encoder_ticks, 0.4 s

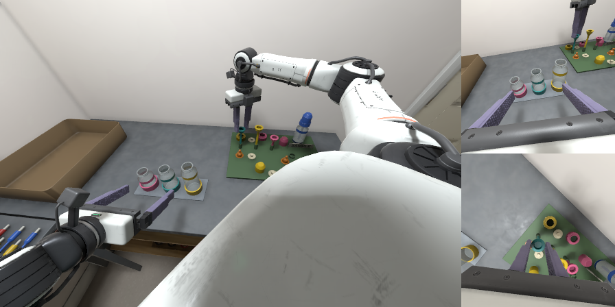R joints 91 72 -89 83 -90 91 -149, 465 -494 130, 1 0 -100, -34 -94 0, 36. L joints 79 35 -99 122 -151 42 -121, 458 -65 133, 48 -66 -57, -81 -59 0, 128. Torso joints 377. Base. Head -47 45. Camera 125 -60 528, 48 -51 -71, -73 -68 0
3078,2868,1031,2990,1022,3081,350,36,2946,2445,923,3440,332,2530,667,128,377,0,0,2048,1512,2565

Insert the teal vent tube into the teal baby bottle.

3153,2835,1036,3015,1047,3158,397,34,2944,2445,923,3439,330,2528,667,128,378,0,0,2048,1513,2565
